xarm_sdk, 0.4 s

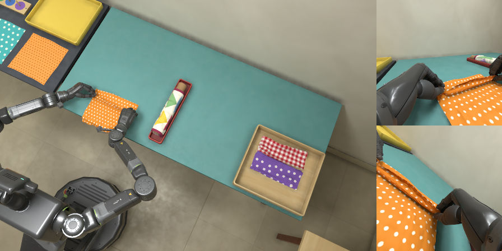R 648 -111 27, 43 7 -90, 89 14 44, 0, tips 14 39 125, 20 51 126, 4 49 125, -12 47 121, -27 49 109. L 658 119 38, 28 -71 -65, -90 4 -43, 0, tips 12 -41 124, 21 -50 125, 3 -49 127, -13 -47 122, -28 -49 109. Base. Camera 302 -620 1626, 25 11 -96, 43 -90 1
right.set_servo_cartesian([647.8, -111.0, 27.3, 154.2, 0.0, 99.0])
right.set_gripper_position(0)
right.move_thumb(14.2, 39.4, 125.2)
right.move_index(20.4, 50.9, 125.7)
right.move_middle(4.2, 49.2, 125.3)
right.move_ring(-12.5, 46.7, 121.4)
right.move_little(-27.1, 48.9, 109.3)
left.set_servo_cartesian([657.9, 119.4, 37.6, -146.6, -39.0, -114.9])
left.set_gripper_position(0)
left.move_thumb(12.3, -41.3, 124.3)
left.move_index(20.9, -49.7, 125.4)
left.move_middle(2.9, -49.1, 126.9)
left.move_ring(-12.5, -46.8, 121.9)
left.move_little(-28.0, -48.8, 109.3)
base.move(0.0, 0.0, 0.0)

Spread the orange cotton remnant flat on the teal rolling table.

right.set_servo_cartesian([657.8, -111.2, 41.9, 156.1, 0.0, 99.0])
right.move_thumb(15.8, 54.9, 119.8)
right.move_index(19.8, 41.5, 122.0)
right.move_middle(4.4, 45.3, 123.9)
right.move_ring(-12.5, 46.6, 121.4)
right.move_little(-27.6, 49.2, 109.2)
left.set_servo_cartesian([672.7, 118.8, 63.0, -147.7, -42.1, -115.3])
left.move_thumb(15.7, -54.8, 119.7)
left.move_index(20.4, -41.3, 121.8)
left.move_middle(4.1, -43.1, 123.8)
left.move_ring(-12.5, -46.7, 121.9)
left.move_little(-27.9, -48.8, 109.3)
base.move(0.1, -0.2, 0.0)
